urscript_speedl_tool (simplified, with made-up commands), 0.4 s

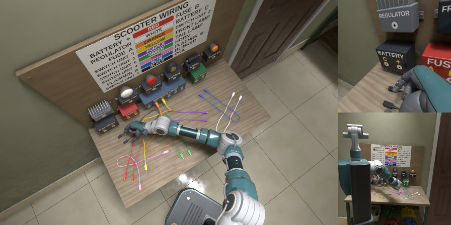R -217 1062 242, -52 69 -50, -69 0 72, 22, tips 15 21 124, 15 73 125, 6 43 74, -10 41 66, -21 39 60. Base. Camera 1127, 0 94 34, 100 0 0

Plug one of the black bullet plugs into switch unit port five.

speedl(in_tool([-0.003, 0.001, 0.004, 0.00, 0.00, 0.00]), a=5)
rq_move(200)
set_thumb([0.000, 0.002, 0.000])
set_index([0.000, -0.003, 0.000])
set_middle([0.000, 0.000, 0.000])
set_ring([0.000, 0.000, 0.000])
set_little([0.000, 0.000, 0.000])
set_base([0.000, 0.000, 0.000])
